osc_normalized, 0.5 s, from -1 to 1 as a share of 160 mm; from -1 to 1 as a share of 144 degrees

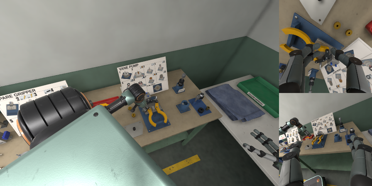R 599 -177 1148, 16 97 -16, 92 -20 -32, 126, tips 0 -75 146, 12 74 147, -12 74 147. L 424 363 1005, 24 7 -97, -14 99 4, 27, tips 0 22 145, 12 -21 146, -12 -21 146. Base. Head 46 51. Camera 106 55 1701, 44 45 -77, 72 -70 0

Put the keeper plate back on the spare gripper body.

[0.003, 0.000, -0.001, 0.000, 0.000, 0.000, -1.00, 0.000, 0.000, 0.000, 0.000, 0.000, 0.000, 0.000, 0.000, 0.000, -0.567, -0.173, -0.306, 0.007, -0.004, -0.001, 0.57, 0.000, 0.000, 0.000, 0.000, 0.000, 0.000, 0.000, 0.000, 0.000, 0.000, 0.000, 0.000, 0.000, 0.000]
